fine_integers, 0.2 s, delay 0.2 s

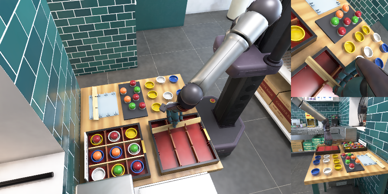R 473 369 84, -7 34 -94, 28 -90 -34, 0, tips 16 40 124, 21 56 126, 5 54 124, -13 51 122, -28 51 109. Base. Camera 659 815 831, -8 -64 -77, -99 13 0
47311,36868,8388,-27588,-4105,235,0,1589,3989,12445,2086,5577,12589,463,5394,12446,-1275,5058,12209,-2805,5147,10877,0,0,0

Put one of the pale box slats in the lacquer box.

46002,37780,7297,-27573,-3472,224,0,1650,5542,11875,2020,4581,12233,473,5134,12310,-1230,4821,12114,-2792,5134,10871,9,0,0
